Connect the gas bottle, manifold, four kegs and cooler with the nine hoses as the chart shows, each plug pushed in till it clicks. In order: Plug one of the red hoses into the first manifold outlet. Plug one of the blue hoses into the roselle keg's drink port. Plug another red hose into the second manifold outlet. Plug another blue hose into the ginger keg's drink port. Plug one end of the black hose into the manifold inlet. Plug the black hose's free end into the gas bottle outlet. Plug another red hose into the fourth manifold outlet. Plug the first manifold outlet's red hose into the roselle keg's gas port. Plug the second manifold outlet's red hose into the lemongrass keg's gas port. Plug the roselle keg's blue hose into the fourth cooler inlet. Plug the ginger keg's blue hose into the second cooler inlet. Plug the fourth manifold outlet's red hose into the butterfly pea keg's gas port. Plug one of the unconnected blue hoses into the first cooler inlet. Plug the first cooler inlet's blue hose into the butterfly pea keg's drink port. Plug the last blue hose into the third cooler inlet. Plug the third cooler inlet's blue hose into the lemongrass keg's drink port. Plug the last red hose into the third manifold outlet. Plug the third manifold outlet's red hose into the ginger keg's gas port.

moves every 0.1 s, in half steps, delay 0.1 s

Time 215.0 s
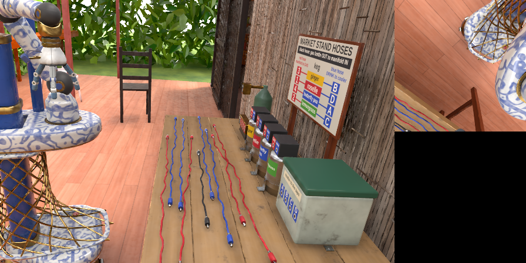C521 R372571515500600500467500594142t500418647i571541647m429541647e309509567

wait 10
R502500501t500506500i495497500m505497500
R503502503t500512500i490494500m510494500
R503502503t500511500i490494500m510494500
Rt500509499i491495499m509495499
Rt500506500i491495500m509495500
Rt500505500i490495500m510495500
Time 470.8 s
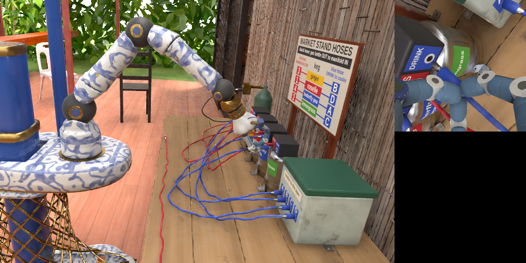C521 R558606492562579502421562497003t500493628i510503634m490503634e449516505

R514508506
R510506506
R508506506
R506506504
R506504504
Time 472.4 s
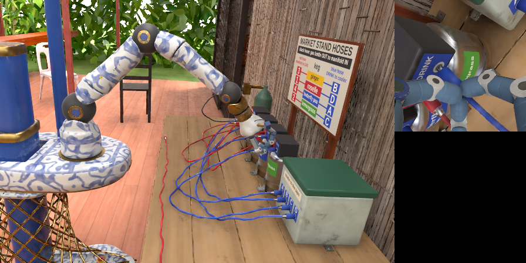C521 R564608493562579502421562497002t500493628i510504634m490504634e454521507

R520498501
R522500499t500502499i485493489m514493489
R524502501
R520502499
R518500501t500501500
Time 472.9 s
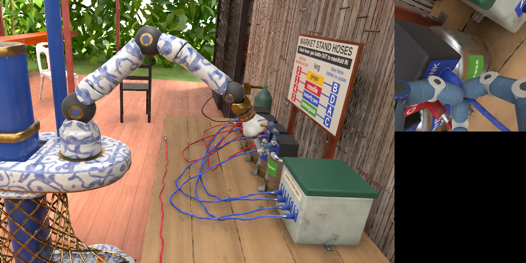C521 R566608493561579502421561497003t500495628i510506633m490506633e457523508

hold
hold
hold
R508500500t500499500i488492491m512492491
R498502500t500492503i497497495m503497495
R496500500t500483506i507504499m493503499
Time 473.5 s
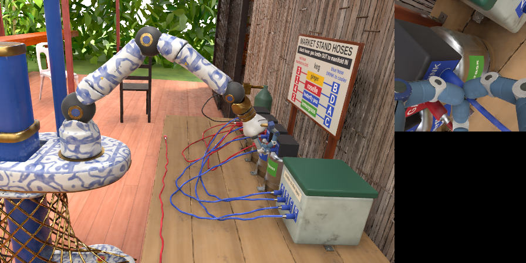C521 R566608493562579502421562497003t500495628i510506634m490506633e456523507

R494500500t500482505i511507500m490507500
R492500498t500483504i512508500m489508500
R494500498t500491501i507504501m493505501
R494498500m495503501
R492498500t500498500m496502501
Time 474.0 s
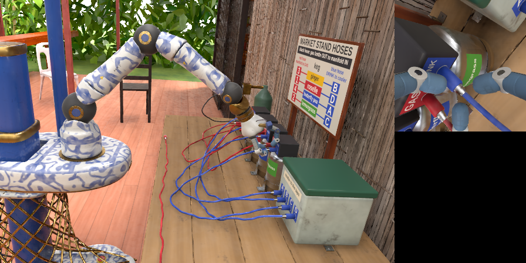C521 R565608493562578502422562497031t500475633i521512633m481511632e455521507

R492494500t500501500
R492490500t500502500m497502501
R490478500t500503500e486488496
R488466498
R478456497m501499500
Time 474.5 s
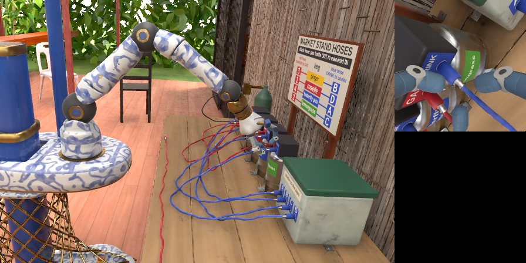C521 R562604493562578502422562497034t500476633i521512633m477513633e451518507

R468456499m502499500
R452464499
R442476498
R442486496m501499500
R452494497
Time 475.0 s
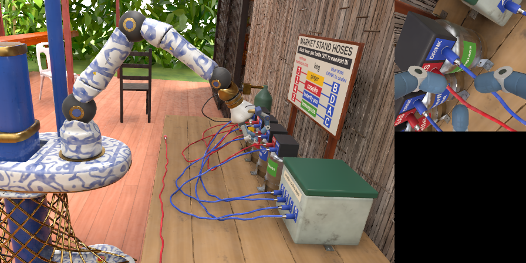C521 R551595493562578502422562497032t500476633i521512633m479513633e439510506

R472500499
hold
hold
hold
hold
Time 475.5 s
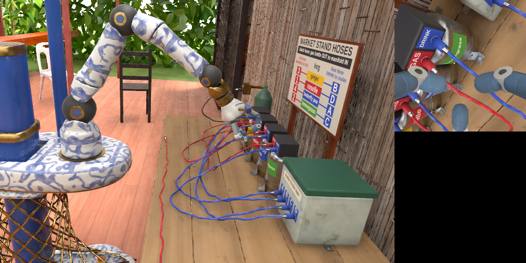C521 R546595493562578502422562497032t500476633i521512633m479512633e436508506

B500505500
B500515500
B500525500
B500534501
B501542501
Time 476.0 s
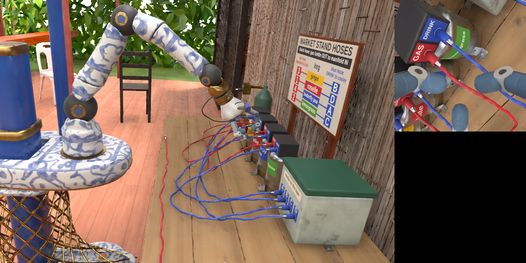C521 R546595498562579502422562497032t500476633i521512633m479512633e436508512

B501547501
B501551501
B500551501
B500550501
B500546501
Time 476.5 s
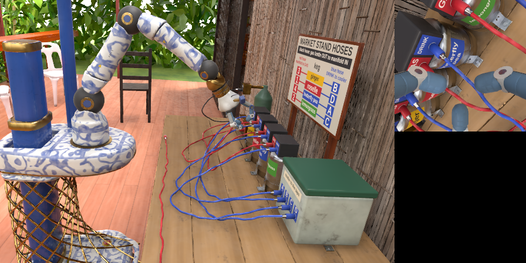C521 R545595524562579502422562497032t500476633i521512633m479512633e436508537

B501540501
B501532500
B500522500
B500512500
hold
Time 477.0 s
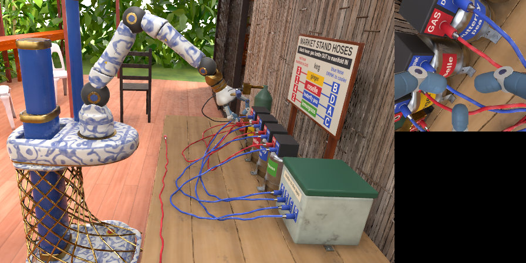C521 R545595544562579502422562497032t500476633i521512633m479512633e435508557

hold
hold
hold
hold
R498500502i499500500m501500500
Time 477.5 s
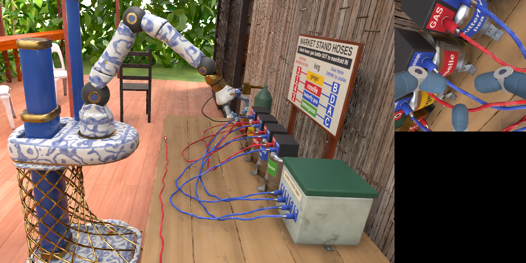C521 R545595544562579502422562497032t500476633i521512633m479512633e435508557

R484506510500494500500t500501499i498499499m502499499
R469514523500486500500t500503498i494497497m505497497
R453522531500476500500t500501499i498499499m501499499
R441528541500468500500t500503499i495497498m505497498
R431532550500462500500t500500501i501500501m499500501
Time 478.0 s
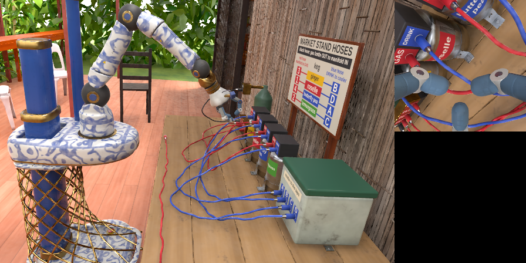C521 R536600551561578511423562484025t500478631i517510631m482510631e430505552

R421538558500454500500t500501500i498499500m502499500
R414544562502446502500t500500501i502501502m498501502
R412544562502440502500
R414544564502438500500
R416542564502438500500
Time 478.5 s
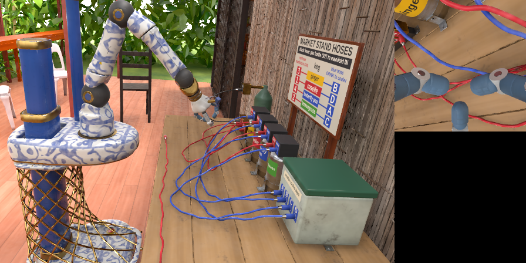C521 R513611568549579538439562450025t500479632i518510633m482510633e425504545

R416544562500438502500
R416544562500438502500
R416544564502438502500
R416544564502440502500
R412544566500440502500
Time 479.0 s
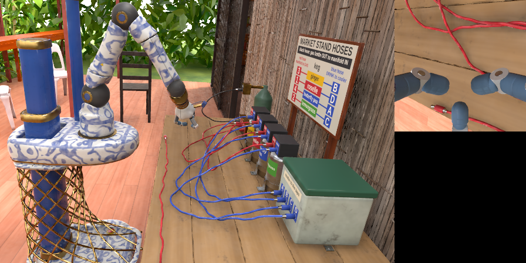C521 R493621583525579556470562427026t500479632i518510633m482510633e429505543

R410546568500440502500
R416546566500446502500
R425548558500454502500
R441548545500464502500
R457550533502474500500
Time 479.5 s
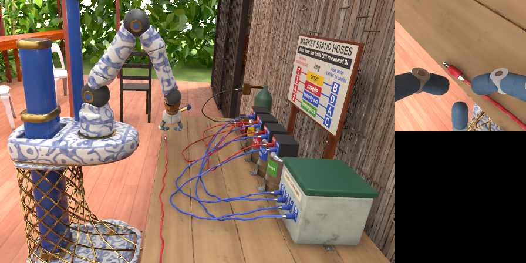C521 R469634601494579561508561421026t500479632i518510633m482510633e442512544

R474548519500486500500
R490540506
R498524502500500500500
hold
hold
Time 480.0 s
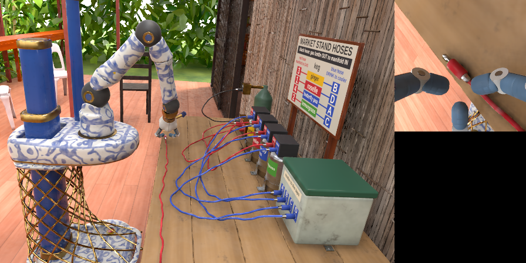C521 R466643604490579561513562422026t500479632i518510633m482510633e450519542

hold
R496508514500504500500t500501500i499500500m501500500
R493520526500506500500e524524483
R495530526500508500500e535538471
R496532516500508500500
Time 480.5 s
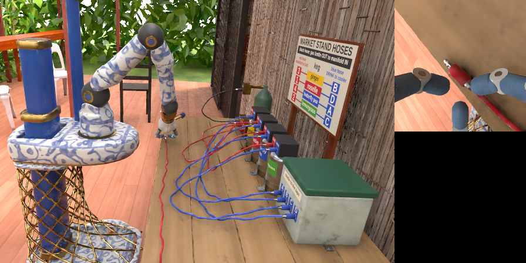C521 R465646607491579561511561422024t500480632i518510633m483510633e453521541

R498528508
R498520502
hold
R500504500i500501500
R500504502t500505500i496499500m504498500
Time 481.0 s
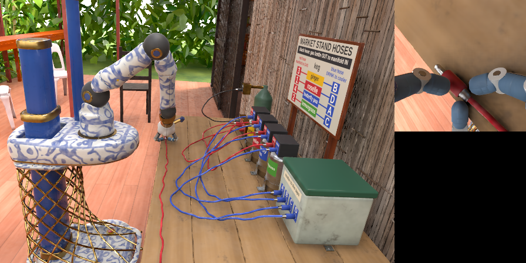C521 R464651609493579561509561421023t500480632i517509632m483509632e459529534

hold
R498504502m504498500
R498504500t500499500i496499500m504498500
Ri496499500m504498500
Ri496499500m504498500
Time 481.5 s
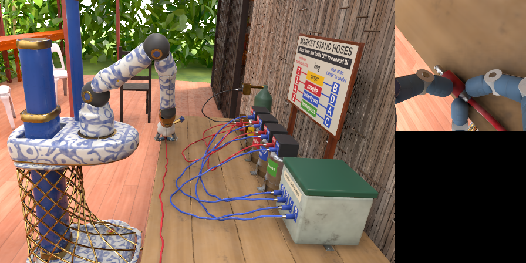C521 R464651609493579561509561422014t500482632i513506632m488506632e459530534

Ri496499500m500501500
Ri496499501
Rt500503499i496500498m504498497
Rt500504498i496499497m506497497
hold
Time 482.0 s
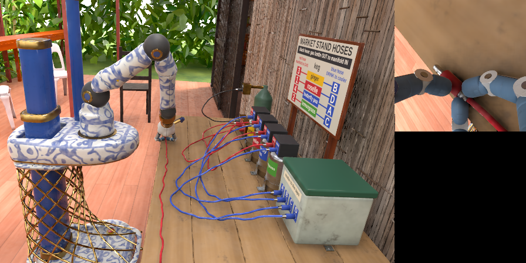C521 R464651609493579561509561422012t500482632i511505633m489506632e459530534

R500504502i495499497
Rt500503500
R500506502
hold
hold
hold
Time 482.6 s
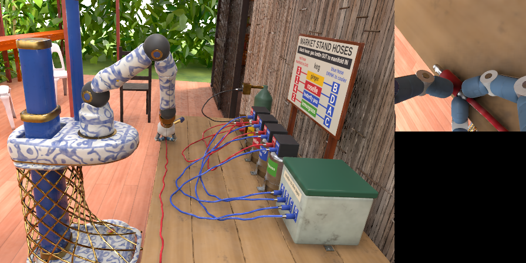C521 R464651609493579561509562422011t500483631i511504632m489506633e459530534

hold
R500492498
R500476494
R500458492t500501500i494499497m506497496
R502444490500502500500t500503499i494498497m507497496
R508434492500514500500t500503498i493498496m508497495
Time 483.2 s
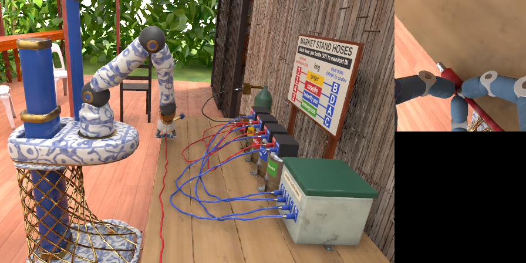C521 R464645607494579561509561422009t500485631i511505632m490505633e454523537

R520430498500528500500t500504498i492497495m509497495
R552446511500542500500t500504498i491496494m509496494
R587470528502552500500i490496494m510496494
R603486535502558500500t500504498i489496493m511495492
R601490534500560500500t500504498i488495492m512495492
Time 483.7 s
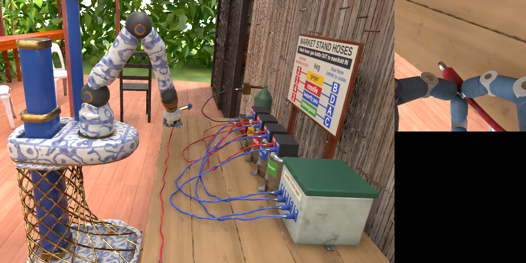C521 R482632611518579559478562424007t500488630i511504633m490504633e443513543

R595492534500560500500t500505498m513494491
R595492534500562500500i487496491m514495491
R595490532500562498500t500503500
R595490532500562498500i486496491e471504635
R595490534498562498500m514495490e468516643
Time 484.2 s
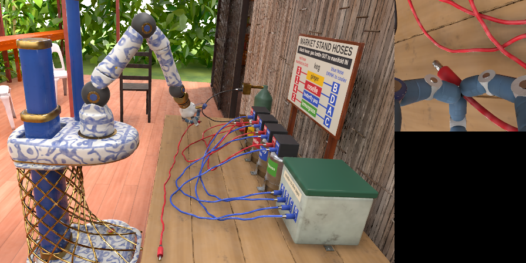C521 R507631619545579542440561448003t500492628i511503633m491503633e442513568

R597490536498562498500t500503500i486495490e468530643
R603490537498562496500i485495490
R605492539498560496500
R601500537498554498500e508572594
R593510530498546498500e530574563
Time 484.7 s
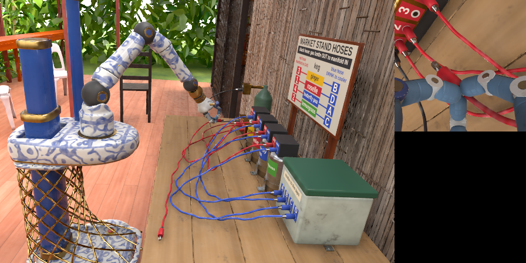C521 R532629627559580515423561482002t500492629i510503634m491503634e439522593

R580518518498532496500e543568537
R566526510498520496500t500503499m515494489e546558515
R546528505e540546501
R532524501e530532497
R516512500i486496490m514495490
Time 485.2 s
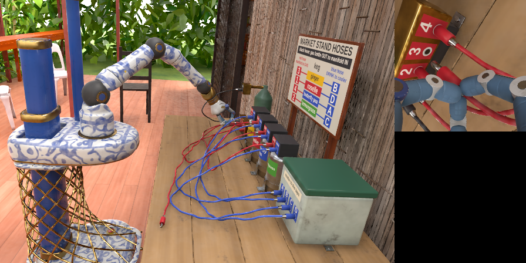C521 R550635630561579502421561497002t500492629i510503634m491503634e451539599

R506504498t500501500i488496492m512496492
hold
hold
R510506502
R522510505e524520487
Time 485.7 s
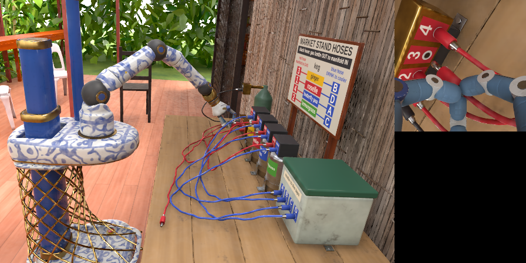C521 R550635630562579502421562497003t500492629i510502634m491503634e451539599

R524512505e528522485
R520510504e522520489
R514508504e516516494
R510506504e512512494
R508506504
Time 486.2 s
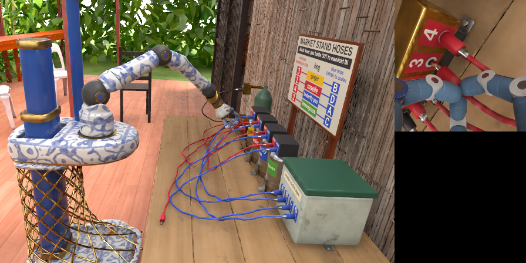C521 R556638631562579502421562497003t500492629i510502634m491503634e457545597

R508504504
R506504504
R506504504
R506500502t500502500i487496491m513495491
R506498500t500503499i486495489m514494489
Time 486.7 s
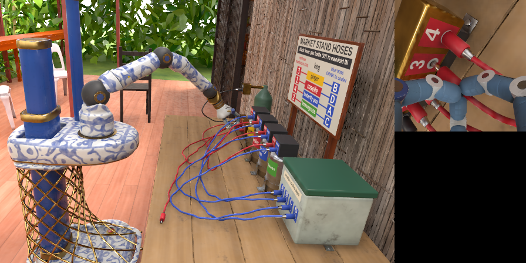C521 R557639632562579502421562497002t500492629i510502634m491503634e459547596

R506496498t500504498i485495488m515494488
hold
hold
R506500498
R512498498
R518498498
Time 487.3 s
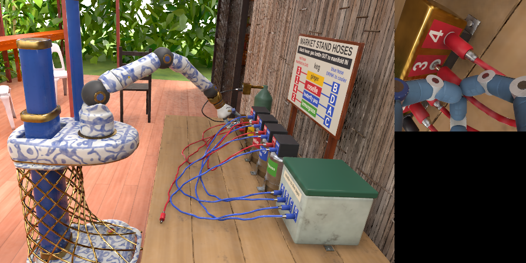C521 R558639632562579502421562497002t500493629i510503634m491503634e459547596

R522498495t500503499
R522500495
R522498495
R524500495
R524502495
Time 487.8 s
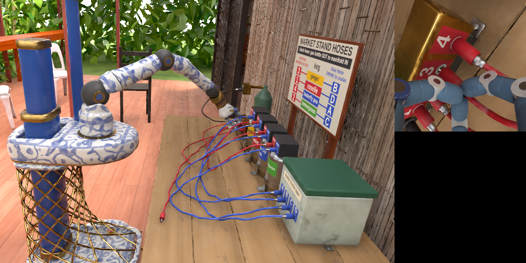C521 R560638633561579502421561497002t500494629i510505634m491505634e461549595

R524502495m516491489
R524502495
hold
hold
R508502494i485491489
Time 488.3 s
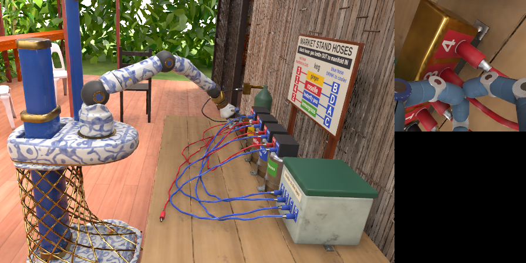C521 R562638633561579502421561496003t500495628i510506634m490506634e462551594

R500502494t500496501i491495492m510494492
R498502494t500488504i502502497m498501497
R496500494t500483504i510507498m490507498
R496500494t500483504i512508500m489509499
R492502496i514509502m489508500
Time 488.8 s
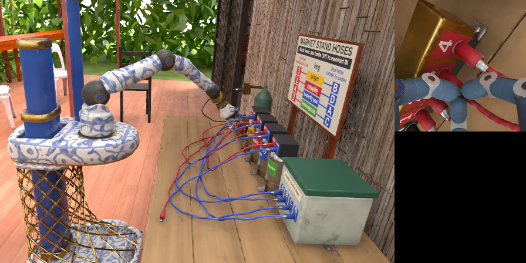C521 R561638632562579502421562497010t500485631i510505631m488506632e461549594

R492500496t500493502i513509503m490508501
R492500498t500497501i512508503m491507501
R490496498t500501500i511507503m493506502
R488490498i509506503m494505502
R488474498
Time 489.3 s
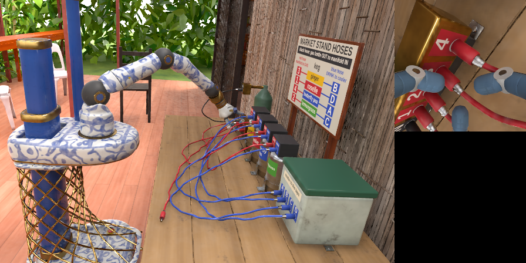C521 R559638632562579502421562497035t500474633i522513631m478513631e460547595

R486456496i503502502m499501502
R478438487500504500500i497498500m504497500
R469428473500508500500i494496500m505496500
R459420455500514502500i494496499
R450416437500520502500t500501500i497498499e443422477
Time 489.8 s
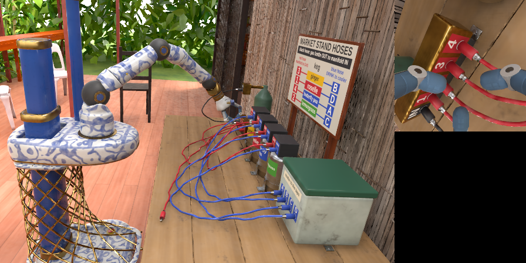C521 R554625629562578501422562499037t500476633i525515634m477514633e454536592

R446414423500526502500t500503500i495497499m504498500
R444416417500528502500t500501499i496498498m503498498
R450422405498530502500i498499500m502499500
R455436395498532502500t500500499i498499499m502499499
R465466383498534502500t500504498i495497497m506496497
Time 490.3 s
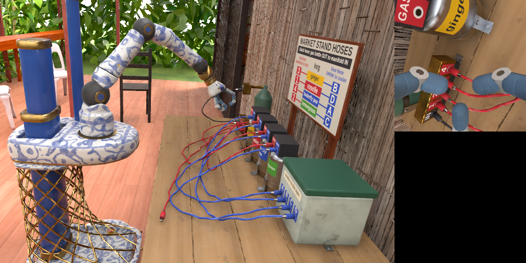C521 R540603608561578488423562517028t500477632i519511632m481511632e438516583

R471498373498534502500t500499500i499500500m501500500
R467520373498536502500t500503499i496498498m504498498
R457528375500536502500t500500501i502501502m497502502
R449530379500536502500e482488490
R449532379498538502500t500499501m497501502
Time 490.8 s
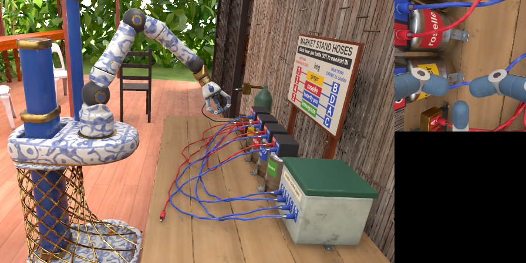C521 R530603576554579470431562539022t500480631i516509631m485509631e431509575

R449532381498538500500
R449532379498538500500
R447532381500536502500
R449532381500536502500
R449532379498538502500
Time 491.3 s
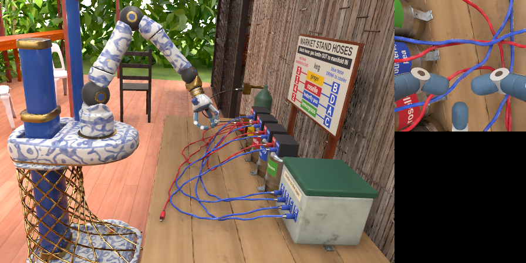C521 R516611544541579454448561559026t500479632i518510632m482510633e429507572

R449530381498536502500
R449530383500536500500
R449532381500536500500
R449532381498534500500
R449530381498532500500
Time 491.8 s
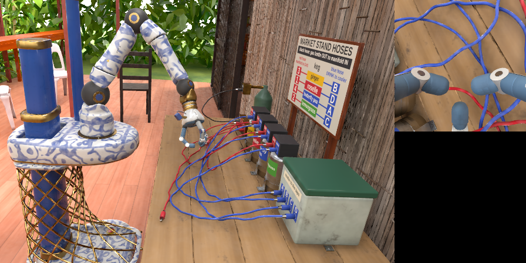C521 R501620512524579444470561573026t500479632i518510632m482510633e436510569

R449530379500532500500e547526473
R449532379500532502500
R449530381500530502500
R449530383500528500500
R451530389500524500500
